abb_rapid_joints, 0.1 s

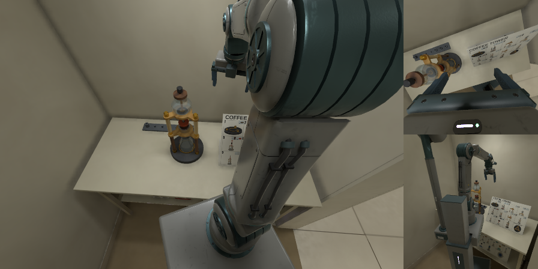R joints -5 0 -24 109 -4 60 19, 456 -150 487, 16 -11 -98, -60 -80 0, 110. Torso joints 597. Base. Head -19 52. Camera -5 125 862, 58 -21 -79, -33 -94 0
MoveAbsJ [-4.8,0.1,-23.9,109.4,-3.6,59.6,19.2], vmax, fine, tool0;
g_MoveTo 110.0;
Set_torso [597.0];
Set_base [0.0,0.0,0.0];
Set_head [-19.4,51.8];

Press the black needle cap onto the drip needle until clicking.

Stop;
